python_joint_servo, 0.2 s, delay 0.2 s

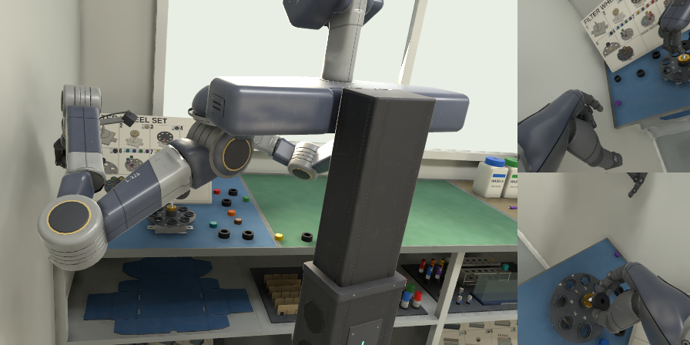R joints -7 65 -52 55 73 -76 -45, 505 151 114, 0 -1 -100, -6 100 -1, 24, tips 15 26 124, 24 64 125, 7 65 125, -9 40 58, -21 40 52. L joints 103 70 -66 115 77 -83 5, 372 421 217, 0 0 -100, -100 0 0, 54, tips 15 1 124, 15 -94 125, 6 -43 75, -10 -40 66, -21 -39 59. Torso joints 612. Base. Camera -666 556 613, 82 -48 -32, -47 -88 11
right.servo_j([-0.129, 1.139, -0.916, 0.963, 1.275, -1.324, -0.781])
right.gripper.move(0.024)
right.move_thumb(0.015, 0.026, 0.124)
right.move_index(0.024, 0.064, 0.125)
right.move_middle(0.007, 0.065, 0.125)
right.move_ring(-0.009, 0.040, 0.058)
right.move_little(-0.021, 0.040, 0.052)
left.servo_j([1.793, 1.230, -1.144, 2.011, 1.349, -1.446, 0.093])
left.gripper.move(0.054)
left.move_thumb(0.015, 0.001, 0.124)
left.move_index(0.015, -0.094, 0.125)
left.move_middle(0.006, -0.043, 0.075)
left.move_ring(-0.010, -0.040, 0.066)
left.move_little(-0.021, -0.039, 0.059)
torso.move(0.612)
base.move(0.000, 0.000, 0.000)

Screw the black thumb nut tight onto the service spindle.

right.servo_j([-0.144, 1.126, -0.915, 0.963, 1.274, -1.309, -0.785])
right.gripper.move(0.009)
right.move_thumb(0.017, 0.047, 0.117)
right.move_index(0.022, 0.052, 0.122)
right.move_middle(0.006, 0.055, 0.121)
right.move_ring(-0.010, 0.041, 0.057)
right.move_little(-0.021, 0.041, 0.052)
left.gripper.move(0.055)
left.move_middle(0.006, -0.044, 0.074)
